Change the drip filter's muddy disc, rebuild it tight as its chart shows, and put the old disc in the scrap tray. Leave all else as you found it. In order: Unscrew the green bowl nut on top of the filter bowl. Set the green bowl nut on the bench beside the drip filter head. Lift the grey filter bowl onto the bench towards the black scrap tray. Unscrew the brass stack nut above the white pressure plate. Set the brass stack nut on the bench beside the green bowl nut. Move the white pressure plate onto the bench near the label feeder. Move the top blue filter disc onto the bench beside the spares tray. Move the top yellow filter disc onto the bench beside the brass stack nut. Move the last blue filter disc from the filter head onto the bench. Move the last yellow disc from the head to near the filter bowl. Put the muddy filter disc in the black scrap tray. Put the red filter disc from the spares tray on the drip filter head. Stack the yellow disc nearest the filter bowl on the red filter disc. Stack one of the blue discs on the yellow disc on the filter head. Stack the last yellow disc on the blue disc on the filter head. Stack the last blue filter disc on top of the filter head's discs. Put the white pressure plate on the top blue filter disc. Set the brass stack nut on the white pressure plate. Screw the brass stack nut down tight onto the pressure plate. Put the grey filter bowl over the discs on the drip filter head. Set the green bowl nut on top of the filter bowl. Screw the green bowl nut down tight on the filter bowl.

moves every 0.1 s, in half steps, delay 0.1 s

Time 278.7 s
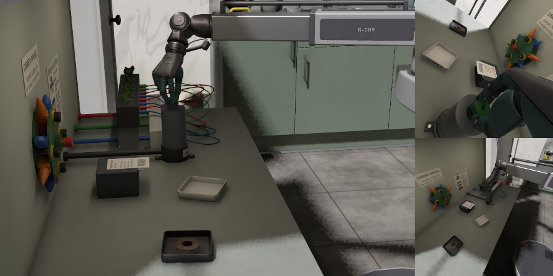C519 R472617687501600500441500419022t516528622i524564623m506567622r492529569l484530559e512566705

R496500502500610500500r500500496l500501499
R499500503500608500500
R499500503503608501500
R499500503503610501500r500500497l501500500
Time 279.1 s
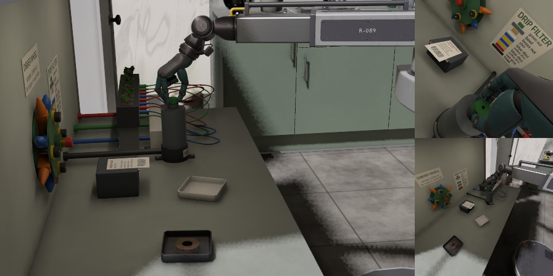C519 R472617687501600499403501478022t516529622i524565623m506567622r492529566l483531557e522566693

R499500503503610501500
R499500503502608499500
R499500503502610499500
R500500504502610499500
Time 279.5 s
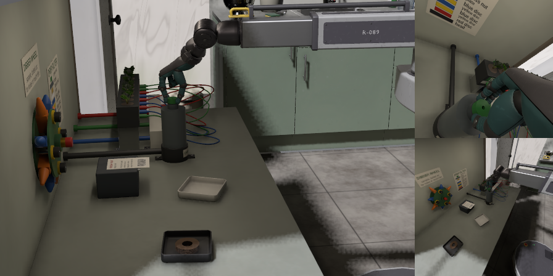C519 R472617687501600499417501556022t516529622i524565623m506567623r492528564l483531556e521566675

R502500504502610499500t500525489
R502500504502610499500
R502500504502610499500
R502500504501606497500t500513496i499493499m500494498r500500499
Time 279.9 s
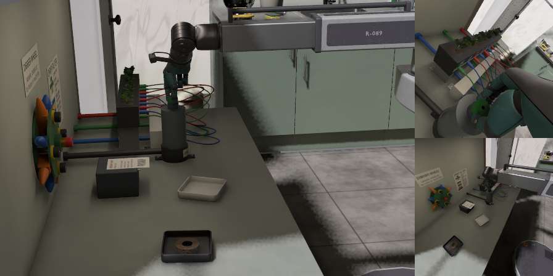C519 R471617687499600500495500600022t516528622i524564623m506567622r492528564l483531556e499566661

R503500501499596498500t501500500i500501500m500501500r500500501l501500500
R503500501499562498500r499500500l500500499
R503500501499508498500t501500500i500501500m500501500r500500499l499500500
R501500502499456498500t500501500i500501500m500501500r500500499l500500501
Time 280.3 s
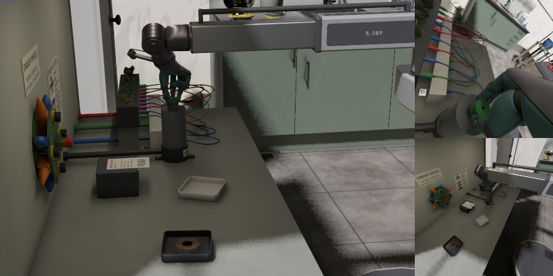C519 R472617687500600500548500588025t517526622i524566623m506568623r492528565l484531556e487566663

R500500500500416500500t500500499i500502500l500500501
R500500500500396500500t499496500i500505500m500505500r500500501
R500500500500390500500t498495499i500507499m500505500r499501505l500499505
R498498501498390501500t497496500r499501505l500501509
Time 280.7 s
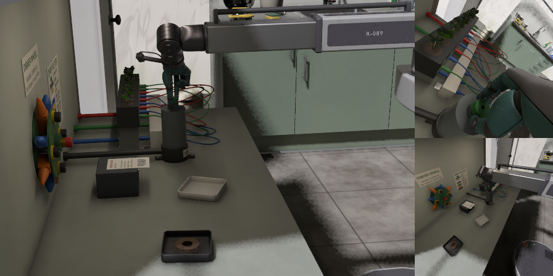C519 R472617687501600500499500600029t517524622i524568624m506570623r492528565l483531556e500567661

R500498500499388503500t498499500l500500506
R500498500499386503500r500502507l500502509
R500498500499388503500t500501500r500502507l500501506
R498498501499390503500
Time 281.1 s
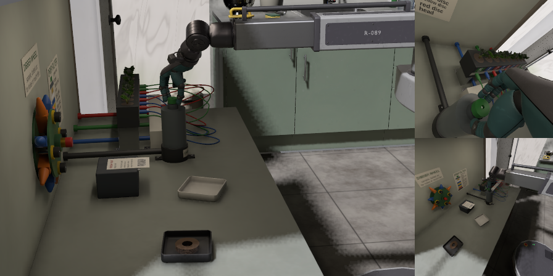C519 R472617687502600500419502559037t515521622i524574622m506574623r492530573l482531565e522566676

R499498503499390503500l500501502
R499498503497390504500l500501502
R496498502497390504500l500501502
R496498502497388504500
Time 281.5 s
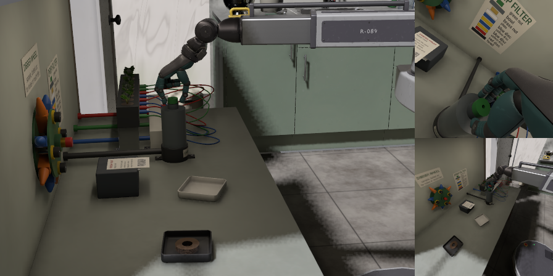C519 R472617687502600501400502492037t515522622i524574622m506574623r492531577l482532569e523566689

R496498502496388502500
R498498501498390501500l500500501
R498498501498390501500
R498498501498392501500t500503500i499499500m500497500
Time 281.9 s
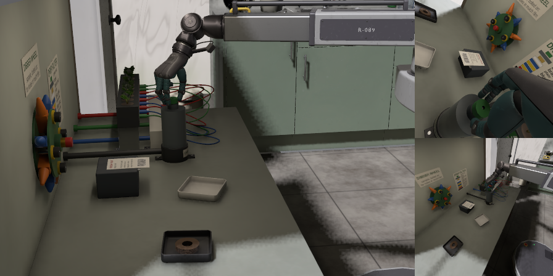C519 R472617686500600501446501416037t515522622i524574622m506574623r492532578l482532570e505566707

R496498502497394499500t500507500i499495500m500493500
R496498502497418499500t500510500i500492500m500490500
R496498502497460499500t500509500i500491500m500495500
Rt500500499i500495501m500499500
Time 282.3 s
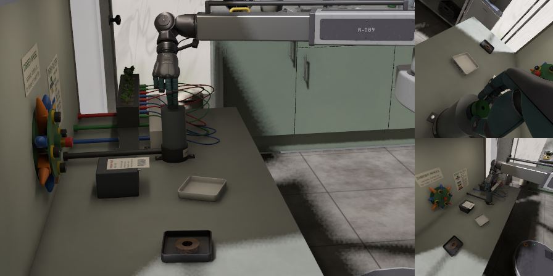C519 R472616687500600500509500400026t515527622i524568623m506567623r492532578l482532570e490566709

R500500500t501510497i499500500m500495498r500499498l501500499
Rt502518493i499496498m499491496r500499496l501499496
R500500500500512500500t502519493m499491496l502499496
R499500498500534500500t502519493i499494497m500490496r500499496l502499496
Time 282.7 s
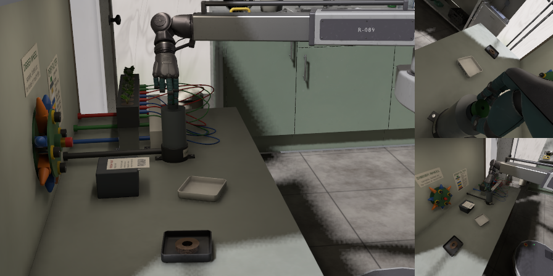C519 R472616687500600500510500401025t515528622i523568623m506567623r492531577l482532569e489566710

R499498498500560500500m500491497r500499496l502500496
R499498498500588500500t502520493i499492499m500490497r500499496l501499496
R499498498501604502500t502523491i499491498m499488495r500499496l501499496
R499498498501608502500t502524490r500499496l501499496
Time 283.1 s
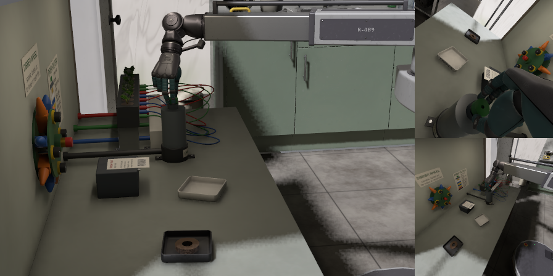C519 R472617687501600500468500405023t515529621i523568622m506566622r492530572l483531563e501567709

R499498498501610502500t503526490i498489498m500486495r500499496
R499498498501612502500m500487495r500499496
R499498498501610502500r500499496l500501499
R499500498503610501500
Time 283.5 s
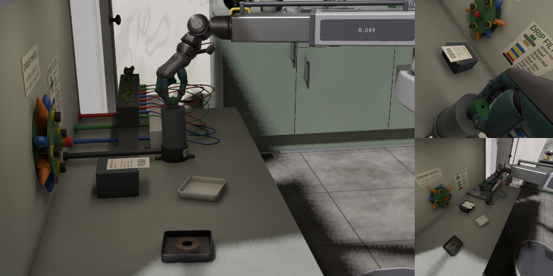C519 R472617687501600500409501458022t515529621i523567623m506566622r492529568l484530559e519566698

R497500499503610501500
R497500499503610501500t503525490i499488497r500500497l500501499
R498500501503610501500
R498500501503610501500
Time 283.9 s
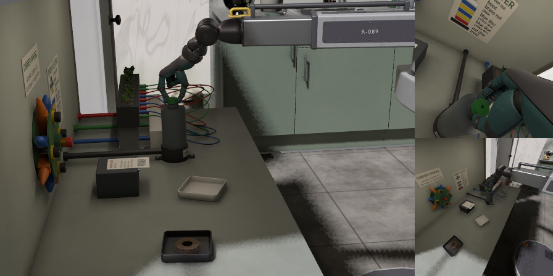C519 R472617687501600499407501538022t515529622i523567623m506566622r492528566l483531558e523566679

R498500501502610499500
R498500501502610499500i498489497r499501498
R498500501504610498500
R499500503502612499500
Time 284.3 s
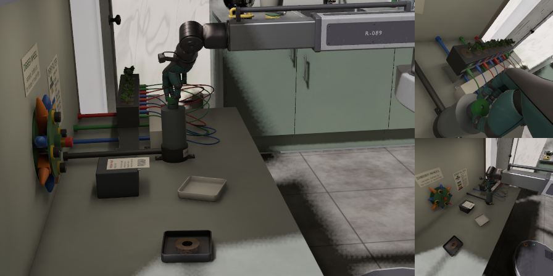C519 R472617687500600499464501593022t515529622i524567623m506565622r492528564l483531557e510566665

R499500503501606497500t501513496i499494499m500494498r500500499
R499500503501598497500t500501500i501500500m500501500r500499500
R499500503501564497500t500499500i500501500
R499500503501510497500m500501500
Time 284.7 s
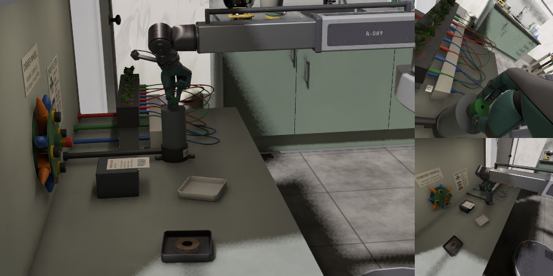C519 R472617687499600500540500592024t514528622i524567623m506566622r492528564l483531556e489566662

R499500503499458498500t501500500i500502500m500501500
R499500503500418500500i500502500
R501500502500396500500t501496499i500505500m500505500r500500501l500500501
R500500500500390500500t501495499i500505500m500506500r500500503l500499505
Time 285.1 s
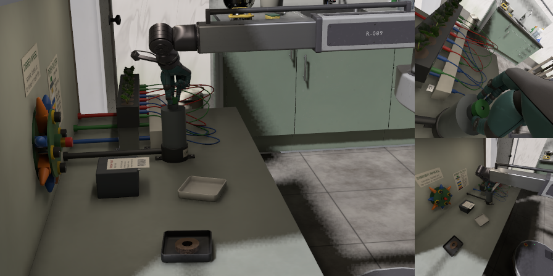C519 R472617687500600500518500598028t515525622i524569623m506568623r492528565l483531557e495567661

R500498500498390501500t500495499i500503500m500505500r499502507l500499507
R500498500499390503500t500498500r499502507l500500506
R500498500499390503500i499500500r500501505l500501504
R500500500499390503500r500501503l500501503
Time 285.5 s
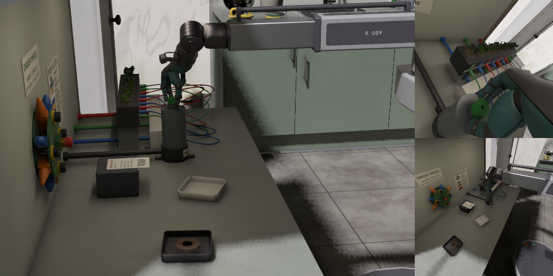C519 R472617687501600500433501574038t515521621i524573623m506574623r491529572l482530563e519566671

R498500501499390503500t500501500r500501503l500502507
R499498503499390503500r500501503l500501502
R499498503496392502500r500501503l500501502
R498498501496390502500r500501502l500501502
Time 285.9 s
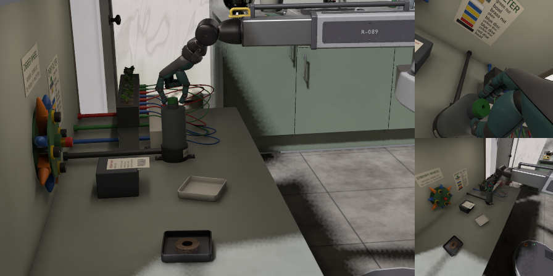C519 R472617687501600501400501502037t515521621i523573623m506574623r492530576l482532567e523566689

R496498502496390502500l500500504
R496498502498390501500l500500503
R498500501497390499500
R498500501497390499500
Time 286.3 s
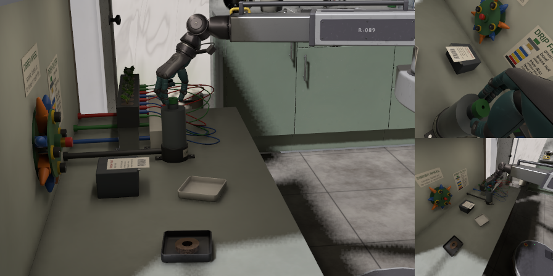C519 R472617687500600502423501436037t515521621i523573623m506574623r492531578l482532570e515566702

R498498501497390499500t500502500i500499500m500497500
R498498501497394499500t500506500i500495500m500493500
R497498499496420497500t500509500i500492500m500490500
R497498499498462496500t500510500i500491500m500495500
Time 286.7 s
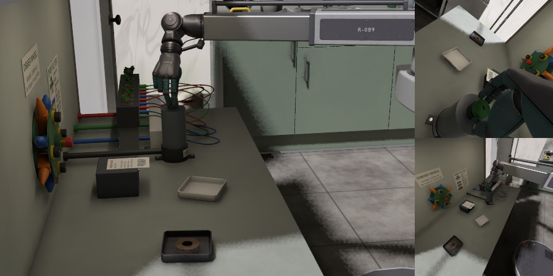C519 R472617687499600501494501400033t515523621i523572623m506571623r492531578l482532570e495566709

R500500500499490498500t500499500m500495500
Rt499501499i500502500m500498499
Rt500511496i499498499m500493497r500499498l501500499
R498500501500512500500t502522493i499493498m500490496r500499496l501499496
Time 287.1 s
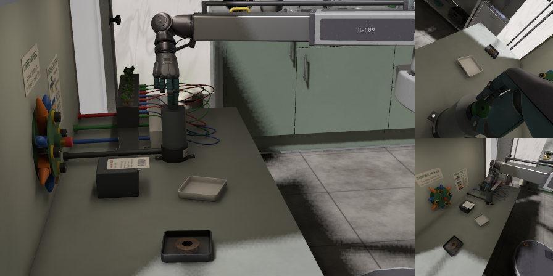C519 R472617687500600500510500401026t516525622i524567623m506566623r492531578l482532570e490567709

R498500501500532500500t502520493l502499496
R500500500500560500500t501518494r500499496l502499496
R499500498500588500500r500499496l502500496
R498500501500604500500t501518494m500489496r500499496l501499496
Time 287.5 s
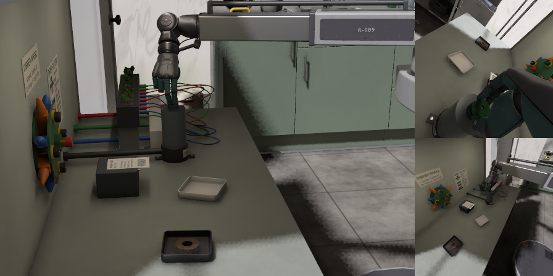C519 R472617687500600500477500403023t516528621i524566622m506566623r492530574l483531565e501567709

R498500501500608500500t502521493i499491498m499488495r500499496l501499496
R498500501503610501500t502523492i498490498m499486495r500499496l500499496
R498500501503610501500t502525490i498489497m499485494r500499496
R498500501501608502500r500499496
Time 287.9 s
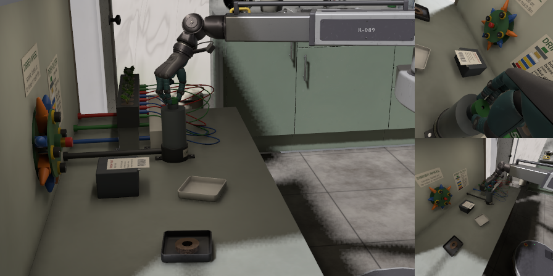C519 R472617687501600500414501449022t516528621i524566623m506566623r492529570l484530560e519566698

R498500501501610502500m500486494r500499496l500501498
R500500500503610501500
R500500500502608499500
R498500501502608499500m499485494r500500497l501501499
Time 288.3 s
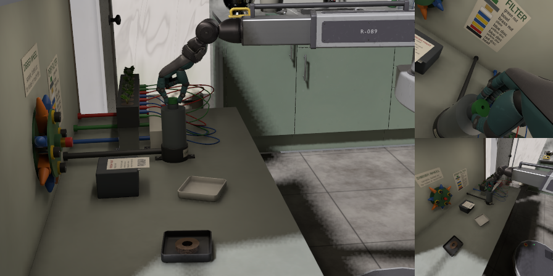C519 R472617687500600500402501519022t516528621i524566622m506566623r492528566l483530558e524566684

R499500503502610499500
R499500503502610499500
R499500503502612499500
R501500502502610499500
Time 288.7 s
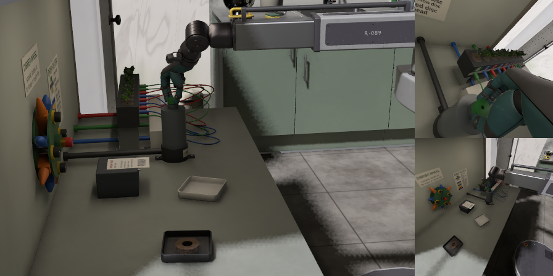C519 R472617687500600499446500584022t516528621i524565622m506566623r492528565l484531556e515566667

R501500502501610497500
R501500502499606498500t501513496i499494499m500493497
R501500502499598498500t499500500i500499500m500501500r500500501
R501500502499562498500t500499500i500501500r500500501
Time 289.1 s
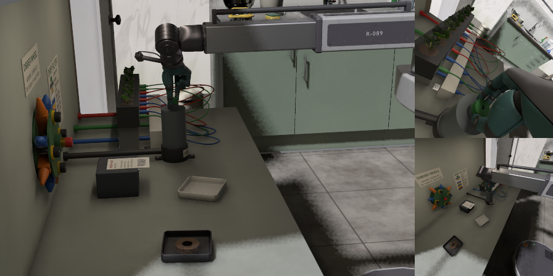C519 R472617687499600500523500597022t516528622i524565622m506566623r492528565l484531556e494567661

R501500502499508498500m500501500r500500499
R501500502499456498500t501500500i500501500m500501500r500500499
R500500500499416498500i500502500
R500500500500396500500t499496499i500505500m500505500r500500501l500500501
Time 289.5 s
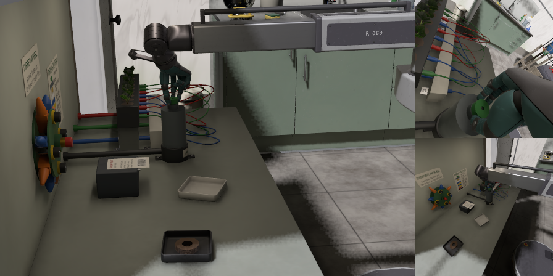C519 R472617687500600500535500594027t517525622i524567622m506567623r493528565l484531556e490567662

R500500500501390502500t498496499i500506500m500506500r499501505l499500502
R500500500501388502500t498497500i500506500r499501505l499500507
R500500500498388501500i500503501r499503507l499501511
R500500500498390501500r500502508l499501508
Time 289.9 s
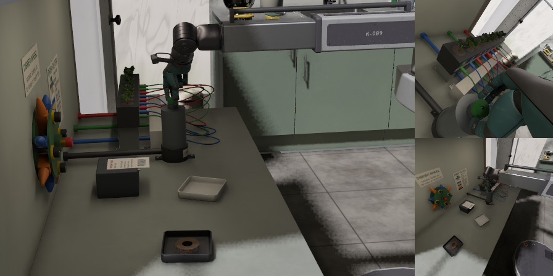C519 R472617687501600500449501586037t515521621i524573623m506573623r492529570l483531560e515567668

R498498501499390503500i500499500r500501503l500500504
R498498501499388503500r500501503l500501502
R499498503497388504500r500501502l500501504
R499498503497390504500l500501504
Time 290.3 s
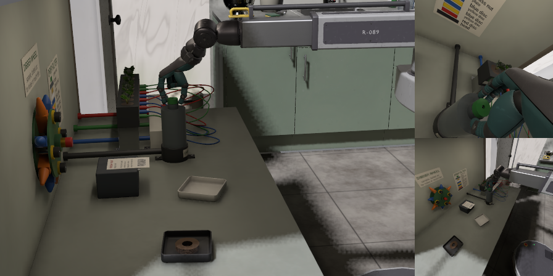C519 R472617686502600500405502532037t515521622i524573623m506574623r492531575l482532566e523566680

R499498503497390504500
R496498502499390503500
R496498502498390501500l500500501
R498498501496390502500
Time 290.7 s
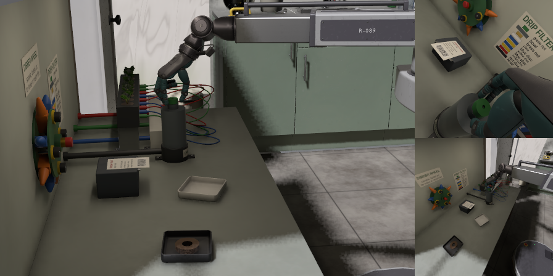C519 R472617687501600501412501453037t515521622i524573623m506574623r492532578l482533570e519566698

R498498501496388502500
R498500501497390499500t500503500i500498500m501496500
R496500502499394498500t500507500i500494500m501493500
R496500502497420499500t500510500i500491500m500490500
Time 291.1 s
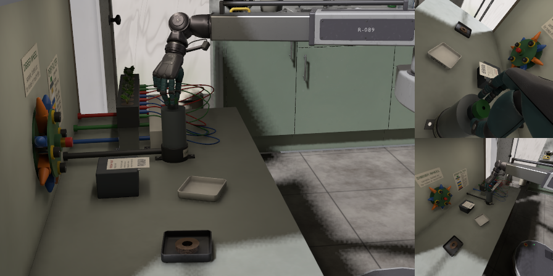C519 R472617687500600501474501403036t515522622i524573623m506573623r492532578l482532570e500567709

R497498499497460499500t500509500i500491500m500495500
Rt500499500i500497500m500500499
Rt500510497i499497499m500494498r500499499l501500499
Rt502520493i498494498m499489496r500499496l501499496
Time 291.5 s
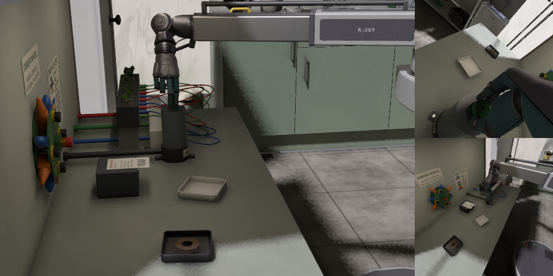C519 R472617687500600500511500401026t515526623i524566623m507568623r492532578l482532570e490567709

R498500501500512500500t502520493i499493498l502499496
R498500501500532500500t502521493i499492498m499489496r500499496l502499496
R498500501500558500500t501520493m500489496r500499496l502499496
R497500499500582500500t500519493r500499496l501499496
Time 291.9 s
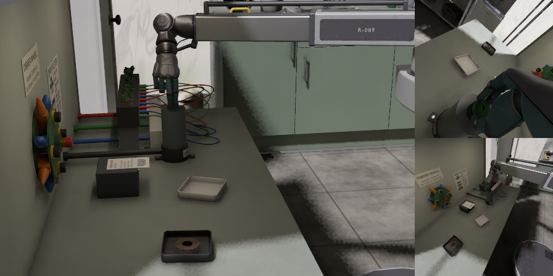C519 R472617687500600500494500400023t516528622i524565623m506567623r492530574l483531565e496567710

R498500501502596499500r500499496l501499496
R498500501503600501500t500522492i498491498m500488496r500499496l500499496
R498500501501602502500t500524491i498489498m499486495r500499496
R498500501501602502500t501527489i498488497m499485494r500499496l500500498
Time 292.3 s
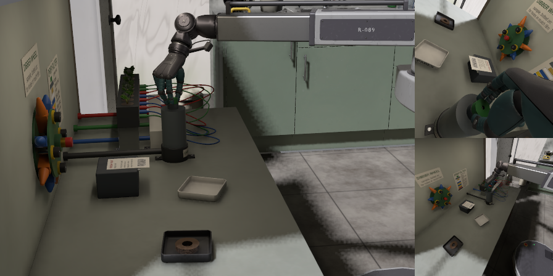C519 R472617687501600500437501422023t516528622i524565623m507567623r492529570l484530561e510567706

R498500501501602502500r500499496
R498500501501602502500t501526489r500500496l501501499
R499500503502602499500
R499500503502602499500
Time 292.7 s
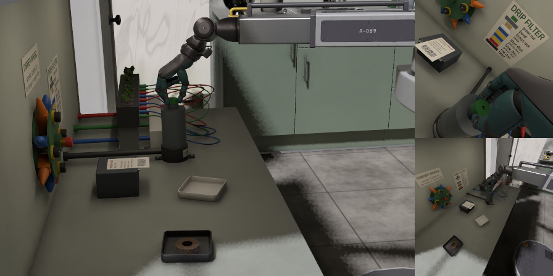C519 R472617687500600500400500497022t516529622i524565623m506567623r492528566l484530558e524567686

R499500503502602499500t500526489r499500497l500501499
R499502503500602500500
R500502504502604499500
R500500504502604499500
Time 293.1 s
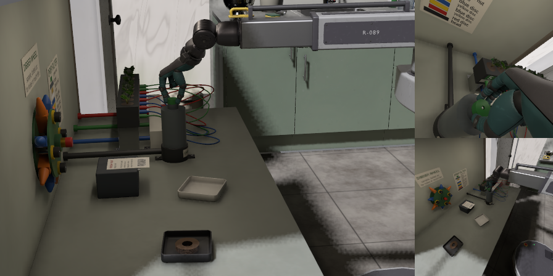C519 R472617687500600499420501559022t516529622i524565623m506567623r492529565l483531556e521567674

R500500504502604499500
R502502504502602499500
R502500504501598497500t500514496i499494499m500492498r500500499
R502500504499590498500t500501500i500501500m500501500r499500500
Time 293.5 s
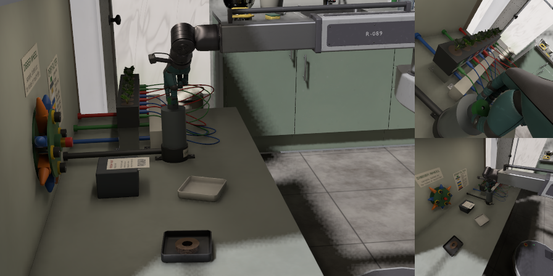C519 R472617687499600500493500600022t516528622i524565623m506567623r492529564l483531556e500567661

R502500504499556498500t500499500r499500500
R501500502499508498500i500501500m500501500r500500499
R501502502499460498500t500501499i500501500m500501500r500500499
R500502500500424500500t500500499i500501500m500502500
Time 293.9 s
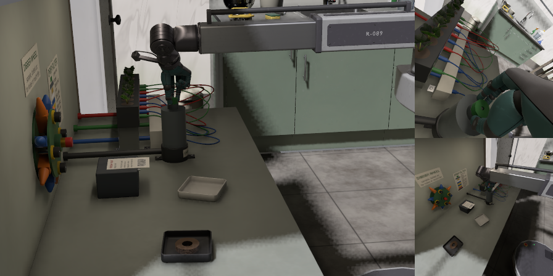C519 R472617687500600500524500597027t516525622i524567623m506568623r491528565l483531556e494567661

R500500500498404501500t499497499i500505500m500505500r500500501l500500501
R500498500498398501500t498495500i500506500m500505500r500501505l500499505
R498498501500396500500r500501506l500500509
R498498501501396502500t499498500l500501510
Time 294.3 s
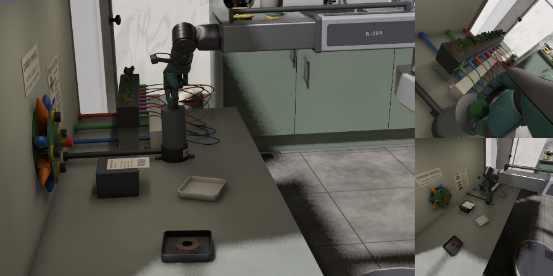C519 R472617687501600500452501588035t516522622i524572623m506573623r492529568l483531559e514567667

R498500501499398503500r500502508l500500506
R500500500497398504500t500501500l500500502
R498498501497398504500r500501503l500501502
R498496501499398503500r499501502l500502505
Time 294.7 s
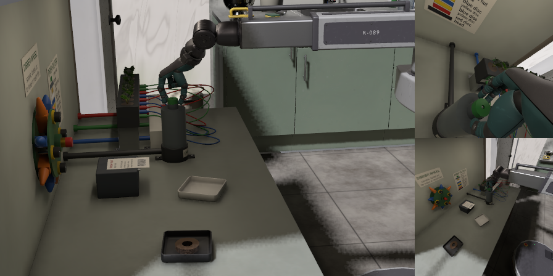C519 R472617687502600500408501540037t515521622i524573623m506574623r492531575l482531566e523567678

R498498501498398501500
R497498499496398502500l500501502
R496498500496400502500t500503500i500497500m500496500l500500502
R496498502496402502500t500507500i500494500m500492500
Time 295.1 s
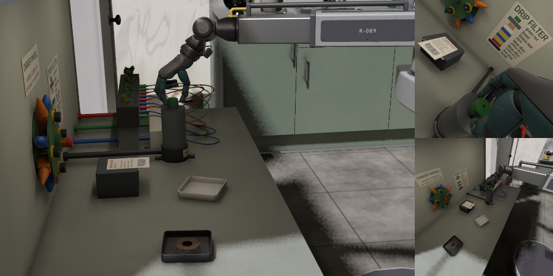C519 R472617687501600501409501458036t515522622i524573623m506574623r491532578l482532569e518567699

R496498502496424502500t500510500i500491500m500489500
R496498502498462501500t500506500i500495500m500494500
R498498501t500499500i500495500m500500499
Rt499506498i499497499m500495498
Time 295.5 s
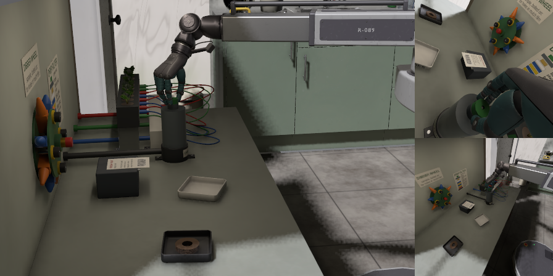C519 R472617687500600501436501423025t516526623i524567623m506567624r491532578l482532570e511567705

Rt500517494i498492498m499489496r501499496l501500497
R498500501498512501500t501524491i498489497m499486495l502499496
R498498501500534500500t501519494i499492498m499489496r500499496
R498498501500560500500i499492498m500489496r500499496l502499496
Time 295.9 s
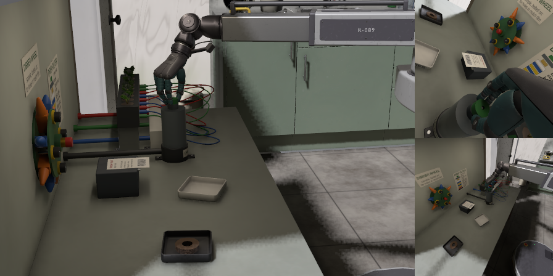C519 R472617687500600500433500426023t516527622i524565623m506566623r492531576l482532568e512567705

R498500501501586502500t500517494m500490496r500499496l501499496
R498500501501588502500i499493498r500499496
R498498501501570502500t501519494i499492498m500489496r500499496l501499496
R498498501500554500500t502516495i499493499m500490497r500499496
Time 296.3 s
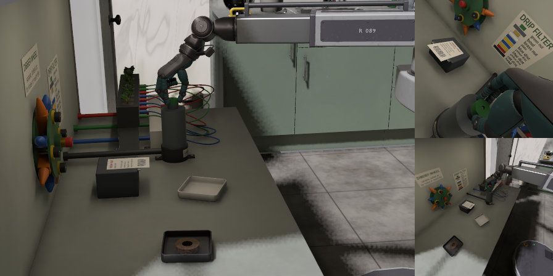C519 R472617687500600500403500478023t515527622i524565622m506566623r492530572l483530563e523567692

R499498503500548500500r500499496l501500497
R499500503502548499500i498494499r500499496
R499500503502548499500m499489496r500499496l500501499
R498500501500548500500
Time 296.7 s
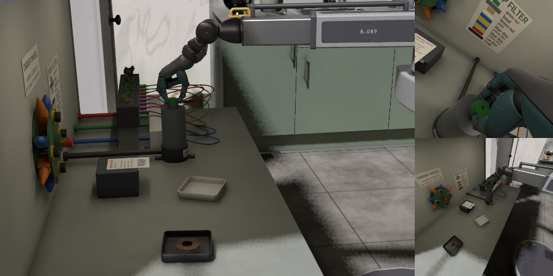C519 R472617687500600500401500510023t515527622i524565623m507566624r492529568l484530559e524567686

R499500503500548500500r500500496l500501499
R499500503500548500500m499490496l500501499
R499500503500548500500
R499500503502540499500t504519494i499493498m499489496r500500497
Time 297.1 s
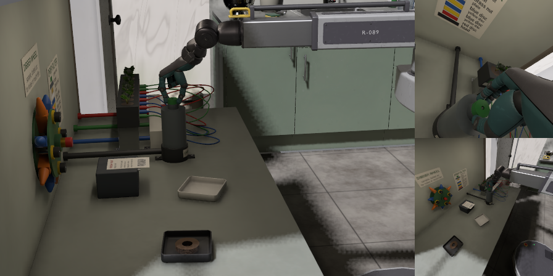C519 R472617687500600500410500544023t514527622i524565623m507566623r492528566l483531557e523567677

R501500502502528499500t506521493i499491498m499487495
R501498502500520500500t507523491m499486494
R499500503500500500500i498491498m499485494
Rt508523492
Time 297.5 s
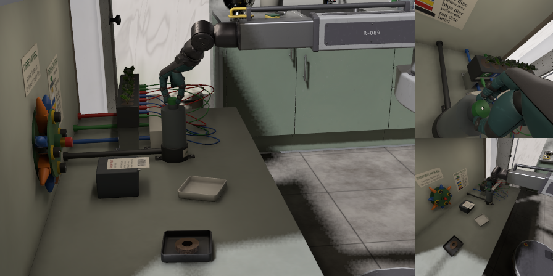C519 R471617687499600500423499564023t512527622i525564623m507567624r492528564l483531556e520567672

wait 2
R500500500
Rt506522493i498492498m498488496
R501498502499496498500t503510497i499496499m499494498r500500499
R501498502499494498500t500499500i501500500m501500500r500500501l501500500
